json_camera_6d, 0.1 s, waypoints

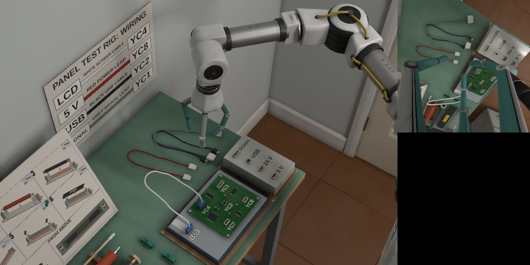R 17 10 1628, -3 61 79, 78 51 -36, 54, tips 0 -51 199, 21 12 199, -21 12 199. Base. Camera 1437, 0 -63 -78
{"arm": {"position": [0.017, 0.010, 1.628], "rotation": [0.628, -0.603, 0.492, 0.777, 0.513, -0.364], "gripper": 0.054, "thumb": [0.000, -0.051, 0.199], "index": [0.021, 0.012, 0.199], "middle": [-0.021, 0.012, 0.199]}, "base": [0.000, 0.000, 0.000]}

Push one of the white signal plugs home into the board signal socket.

{"arm": {"position": [0.019, 0.012, 1.668], "rotation": [0.570, -0.599, 0.563, 0.817, 0.485, -0.311], "gripper": 0.054, "thumb": [0.000, -0.052, 0.200], "index": [0.021, 0.013, 0.199], "middle": [-0.021, 0.013, 0.200]}, "base": [0.000, -0.001, 0.000]}
